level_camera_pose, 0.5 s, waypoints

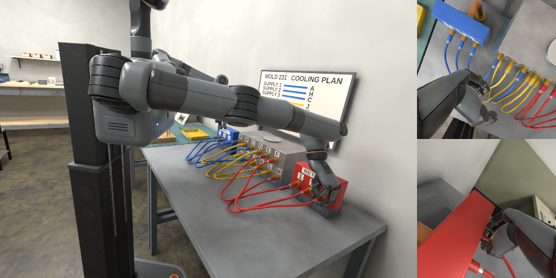R 407 376 608, -12 98 15, 41 19 -89, 9, tips 16 37 122, 25 63 124, 6 62 125, -14 43 56. L 97 225 1015, 8 50 -86, 3 -87 -50, 48, tips 17 -15 124, 26 -79 125, 6 -79 124, -13 -40 66. Base. Camera 1279, 2 30 95, 100 -8 0
R602594402488598515541519411009t500500500i500500500m500500500r500500500 L524556504508550414503413450048t500500500i500500500m500500500r500500500 B500500500

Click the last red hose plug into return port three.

R604594403487597520542524412000t505527487i499484494m500484492 L525556504508550413503413451048
